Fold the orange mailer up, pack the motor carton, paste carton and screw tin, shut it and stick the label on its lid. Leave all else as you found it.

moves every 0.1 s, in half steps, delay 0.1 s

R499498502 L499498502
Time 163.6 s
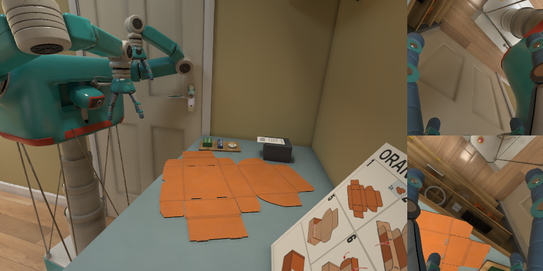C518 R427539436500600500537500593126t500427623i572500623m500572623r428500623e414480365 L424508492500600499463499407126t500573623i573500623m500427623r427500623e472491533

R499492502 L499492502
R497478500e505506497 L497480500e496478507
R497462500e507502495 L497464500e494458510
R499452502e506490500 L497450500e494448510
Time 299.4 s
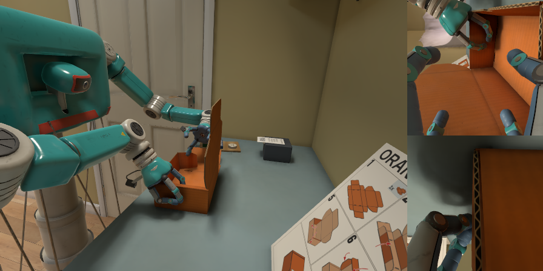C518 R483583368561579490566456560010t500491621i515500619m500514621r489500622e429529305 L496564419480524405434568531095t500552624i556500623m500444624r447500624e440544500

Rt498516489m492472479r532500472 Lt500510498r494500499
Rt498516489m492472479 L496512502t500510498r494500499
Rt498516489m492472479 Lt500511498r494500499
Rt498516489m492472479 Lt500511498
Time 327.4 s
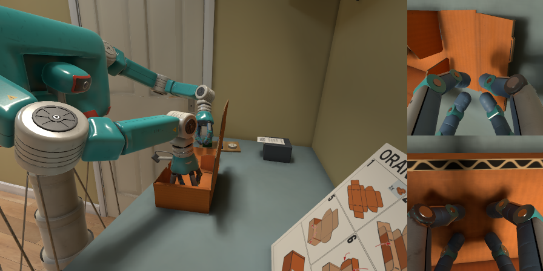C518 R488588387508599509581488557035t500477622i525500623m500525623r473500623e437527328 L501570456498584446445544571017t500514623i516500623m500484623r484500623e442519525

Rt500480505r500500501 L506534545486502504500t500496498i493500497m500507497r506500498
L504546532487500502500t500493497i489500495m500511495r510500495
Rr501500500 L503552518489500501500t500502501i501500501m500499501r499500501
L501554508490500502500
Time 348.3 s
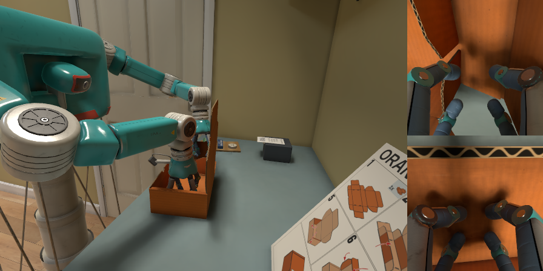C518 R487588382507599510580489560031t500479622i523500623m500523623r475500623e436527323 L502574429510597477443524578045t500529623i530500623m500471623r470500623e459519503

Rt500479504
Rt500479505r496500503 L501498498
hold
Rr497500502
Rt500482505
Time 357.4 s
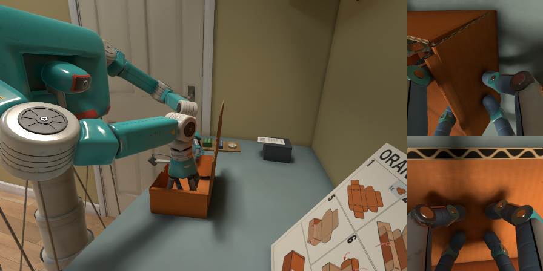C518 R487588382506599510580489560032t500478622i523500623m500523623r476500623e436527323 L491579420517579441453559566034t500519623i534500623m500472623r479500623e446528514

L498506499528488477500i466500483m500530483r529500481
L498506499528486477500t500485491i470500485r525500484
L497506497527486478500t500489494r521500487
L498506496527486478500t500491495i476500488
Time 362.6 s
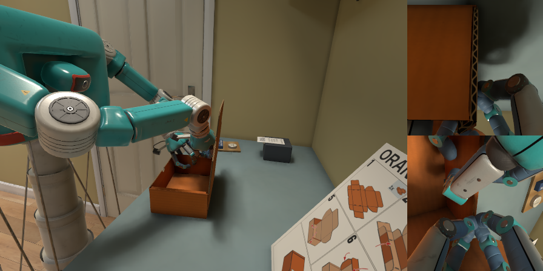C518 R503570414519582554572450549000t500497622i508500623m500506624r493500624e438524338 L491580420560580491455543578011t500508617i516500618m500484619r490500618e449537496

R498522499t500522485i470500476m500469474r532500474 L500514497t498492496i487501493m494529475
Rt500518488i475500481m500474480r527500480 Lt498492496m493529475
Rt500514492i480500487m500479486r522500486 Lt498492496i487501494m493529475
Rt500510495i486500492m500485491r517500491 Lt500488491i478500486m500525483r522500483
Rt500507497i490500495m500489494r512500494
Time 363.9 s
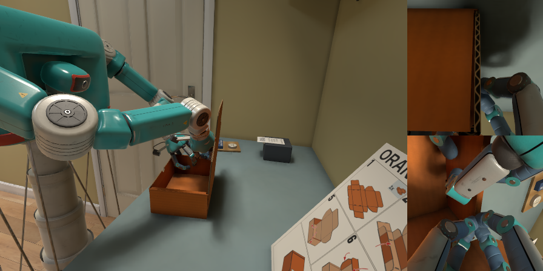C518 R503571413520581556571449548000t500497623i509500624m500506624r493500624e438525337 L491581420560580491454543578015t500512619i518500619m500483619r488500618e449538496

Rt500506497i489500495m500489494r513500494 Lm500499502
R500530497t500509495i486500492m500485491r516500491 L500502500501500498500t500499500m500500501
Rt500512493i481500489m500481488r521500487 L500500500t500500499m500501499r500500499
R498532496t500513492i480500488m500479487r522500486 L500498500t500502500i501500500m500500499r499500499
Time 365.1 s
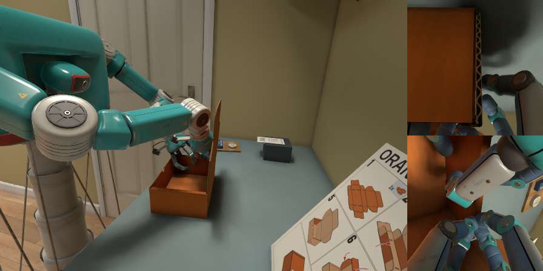C518 R503571413520581556572449548000t500497623i508500623m500505624r493500624e437526337 L491580420559580492454542578021t500516620i523500621m500481620r484500619e449537496

R500474506t500512493i481500489m500481488r522500487 Li501500499
R500460506t500513491i480500488m500480486r523500485
R497470503t500514491m500479486
Rt500515490i478500486m500478484r525500483
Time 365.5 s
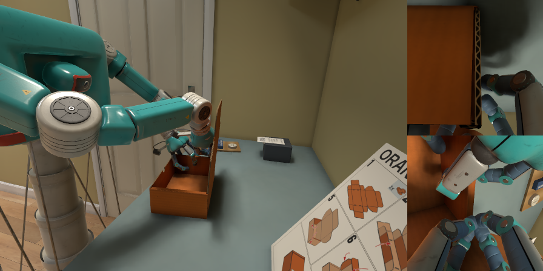C518 R503567414519582554572451549000t500496623i508500623m500505624r493500625e439523337 L491580420559580492454542578021t500516620i525500620m500482620r484500619e449537496

Rt500516489i477500484m500477483r526500482 Li499500500
Rt500517489i476500483m500475482r527500481
Li499500501
Rt500510494i486500492m500485491r517500490
Rt500504497i495500497m500494496r508500495 L497496500
hold
Rt500504497i495500497r508500495
Rr508500496
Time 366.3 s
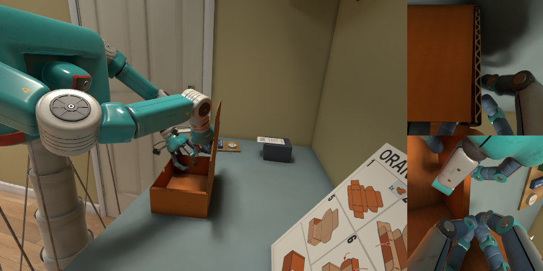C518 R503565414519582554572451549000t500495623i509500624m500506624r492500625e439523337 L491580420559580492454542578021t500516620i524500621m500482620r484500619e449537496

hold
Lt500501500i501500500r499500500
R483480480498500499500t500504498e502500464 Lt500514502i512500502m500489502r487500503
R460458452495500496500r508500496 Lt500524503i526500502m500478503r477500504
R451452431492500493500 L498498499502500501500t500528503i533500501m500473503r472500504
R455454424492500491500 Lt500520501i531500498m500479501r478500501
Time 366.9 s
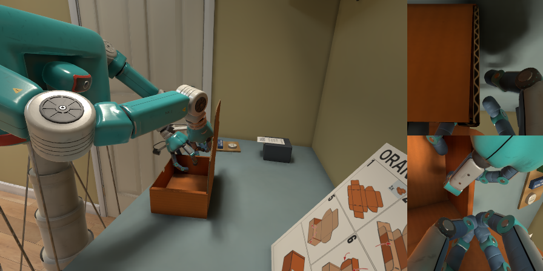C518 R499561410520583553571451550000t500495623i509500624m500506624r492500625e439523329 L491580420559580492454542578040t500527622i533500622m500474622r475500621e449537496

R462456419494500489500t500504497 L499474502t500511500i517500498m500487500r486500500
R467458416494502489500 L499440502i506500500
R470460413494502489500r507500496 L500420506t500502500i496500501
R470460413495500488500i495500497 L501418514i491500501
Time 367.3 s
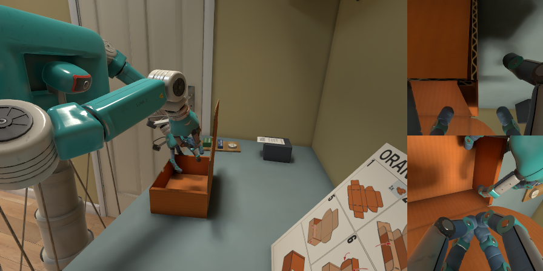C518 R491552392528583548568448552000t500495623i509500624m500506624r492500625e434524310 L491574420559580492454542578080t500547623i560500622m500453623r453500623e451535496

R470460413493500486500 L505428536501500508500i489500501m500499500e519456530
R470460413492502488500 L512438563503500518500
R470460413494502489500t500503498 L516446583503500524500
R470460413495502488500 L517454587503500524500
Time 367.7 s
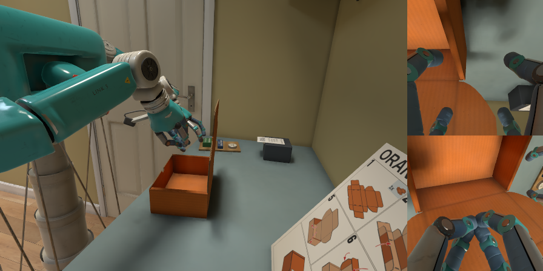C518 R484543372536582543563444554000t500495623i509500623m500506624r492500624e426521292 L493559428553584493451538578082t500548623i550500623m500452623r452500623e455526502

R470460413495502488500 L517462581503498527500
R471460414495500488500 L515470574504496530500
R471458411492500488500 L518474571504496532500
R470460413492502488500 L516478570505496534500
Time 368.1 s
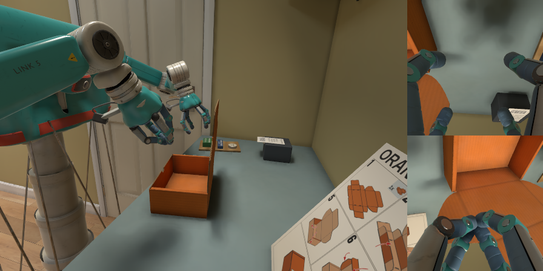C518 R478535353545580540558440555000t500495622i509500623m500506623r492500624e414516277 L496550445535593495443525578082t500548623i549500623m500452623r452500623e453516515

R479472439497502492500 L516482570505496534500
R491488477498500496500r506500497 L518486571502496534500
R498496499 L518494577502496528500
L520502584503496521500
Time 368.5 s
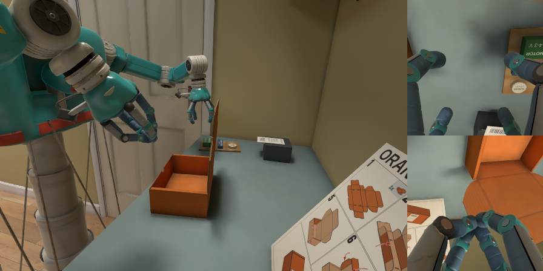C518 R473529340550579536555439557000t500495622i509500623m500506623r492500624e404511268 L500547461510599498437508577082t500548623i549500623m500452623r452500623e453509519

L519508588502498513500
L518516592
L518524595
L519526594
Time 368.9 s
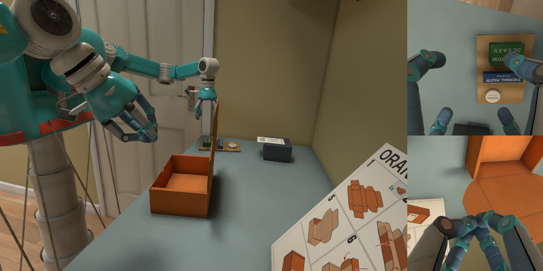C518 R473529340550579536554439558000t500495622i509500623m500506623r491500624e404511268 L504549480500600500435500576082t500548623i549500623m500452623r452500623e448506525

L513518564
L503506527
L499498504
hold
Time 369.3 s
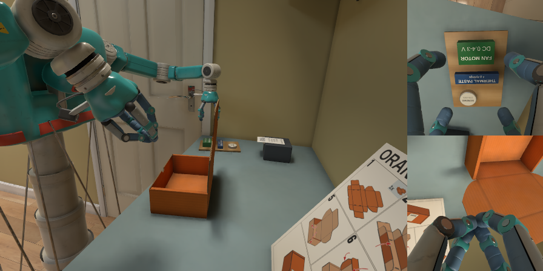C518 R473529340550579536555439558000t500495622i509500623m500506623r491500624e404511268 L507553494500600500435500576082t500548623i549500623m500452623r452500623e444505530

hold
hold
R498500499 L498500499
R498512499t500503498e500508497 L498510499e501520498
R500528500e501522496 L499528502e500542497
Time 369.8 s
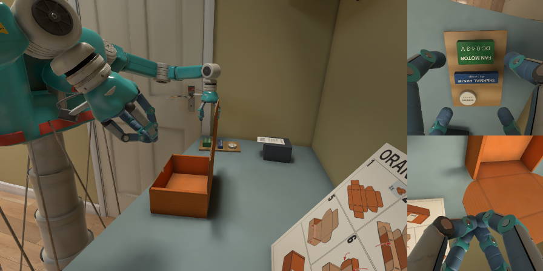C518 R473529340550579536554439558000t500495622i509500623m500506623r491500624e404511268 L507553494500600500435500576082t500548623i549500623m500452623r452500623e444505529

R499540502r506500497e500534497 L499542502e500554497
R500542500e498538496 L500542500e500554497
R498538499t500503498e500538497 L498538499e500552497
R497526500e503530497 L498526499e501542498
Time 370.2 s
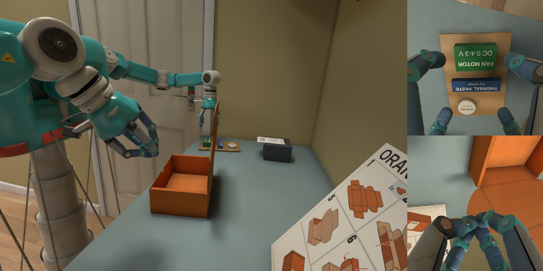C518 R474538340550579536555439558000t500495622i509500623m500506623r491500624e404517267 L507562494500600500435500576082t500548623i549500623m500452623r452500623e444516529

Re503512497 Le500524500
L499498502
hold
hold
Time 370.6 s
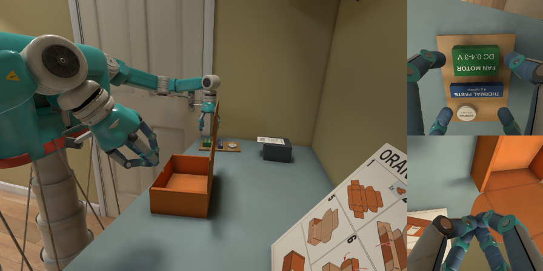C518 R473541340550579536554439558000t500495622i509500623m500506623r492500624e404521266 L507565494500600500435500576082t500548623i549500623m500452623r452500623e444521529

hold
L494530500500498500500
Rm500494497 L492560501500496500500
L493564502
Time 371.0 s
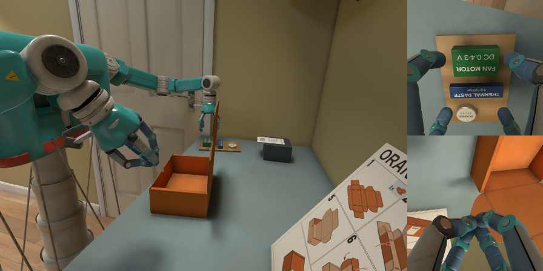C518 R473541340550579536554439558000t500495622i509500623m500506623r492500624e404521266 L507568494500600500435500576082t500548623i549500623m500452623r452500623e444522529

L497552500
Rr505500497 L498544499
L498540499
L499524502
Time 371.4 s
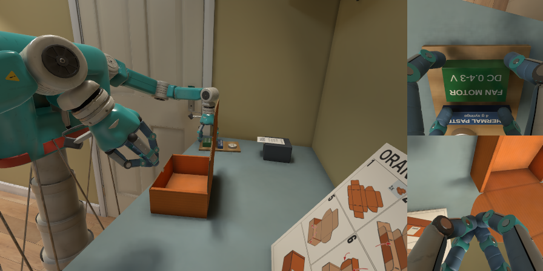C518 R473541340550579536555439558000t500495622i509500623m500506623r491500624e404521266 L507581494500600500434500575082t500548623i549500623m500452623r452500623e442528528

hold
hold
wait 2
Lt500497500i496500500m500504500r504500500
Lt500490500i488500500m500512500r512500500
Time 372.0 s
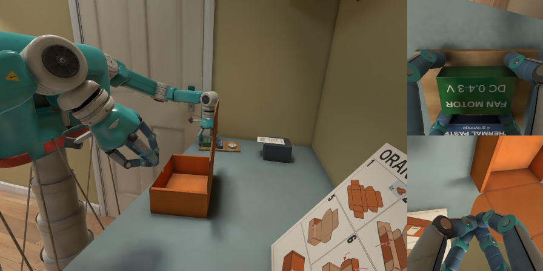C518 R473541340550579536554439558000t500495622i509500623m500506623r491500624e404521266 L507584494500600500434500575082t500548623i548500623m500452623r452500623e442529527

Lt500490500i488500500m500512500r512500500
Lt500488500i488500500m500512500r512500500
Lt500496500i498500500m500502500r502500500
Rm500493497 Lt500495498i492500498m500508498r508500498
Lt500489497i484500496m500517496r516500496
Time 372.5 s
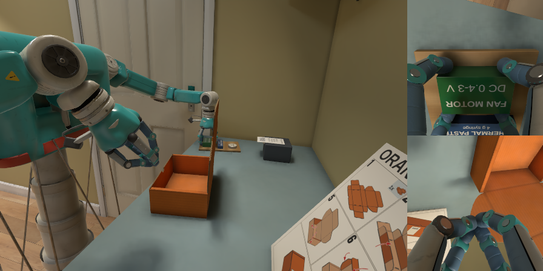C518 R473541340550579536555439558000t500495622i509500623m500506624r491500624e404521266 L507584494500600500434500575066t500540623i539500623m500461623r461500623e442529527

Lt500485496i478500494m500522494r522500494
Lt500486497i480500495
Lr520500495
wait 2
L499454502
L498412499
L498396493
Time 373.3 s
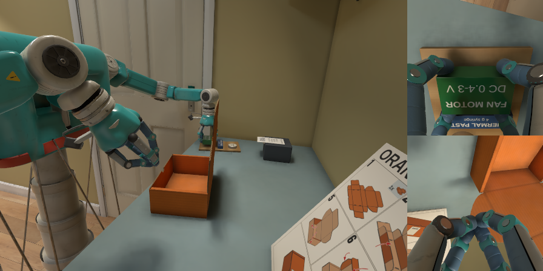C518 R474542340550579536555439558000t500495622i509500623m500506624r491500624e404521266 L507578494500600500434500575063t500539623i538500623m500462623r462500623e442528528

Rr506500497 L493406481
L485426453
L475450422e525478487
L469474404500502500500e530476481
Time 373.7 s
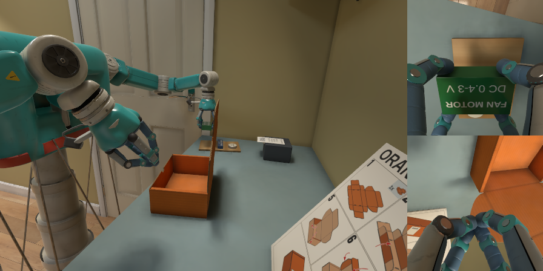C518 R473541340550579536555439558000t500495622i509500623m500506624r491500624e404521266 L504560486500600500434500575063t500539623i538500623m500462623r462500623e445521528

L466490399500504500500e535484472
L464496395e538504459
L467496395499502502500e542500454
L467496395500504500500e545494449
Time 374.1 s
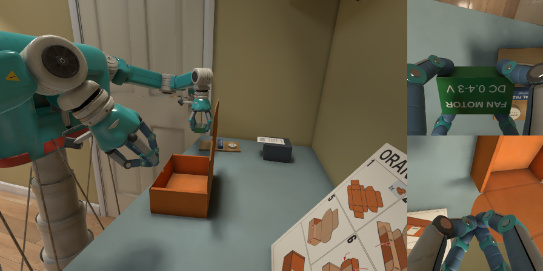C518 R473541340550579536555439558000t500495622i509500623m500506624r491500624e404521266 L497558464500600500435500576063t500539623i538500623m500462623r462500623e452518522

L467496395e545492441
L467496395497502500500e544498435
L470498394497502500500e540504429
L475498394500502500500e542492418
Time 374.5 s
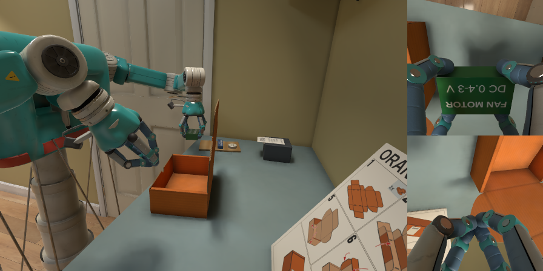C518 R473542340550579536555439558000t500495622i509500623m500506624r491500624e404521266 L490558440500600500437500578063t500539623i538500623m500462623r462500623e462517509

L484496393500502500500e539488412
L490496393
L492498390
L495498390
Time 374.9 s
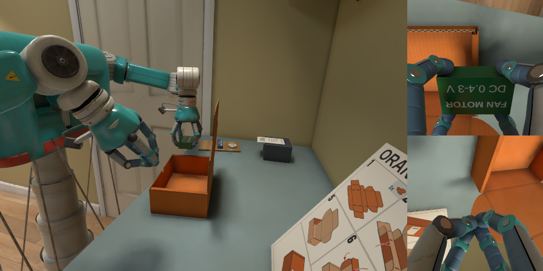C518 R473542340550579536555439558000t500495622i509500623m500506624r491500624e404521266 L486558416500600500438500578063t500539623i538500623m500462623r462500623e470516489

L497498391
L497498391
L497502394
L499522409
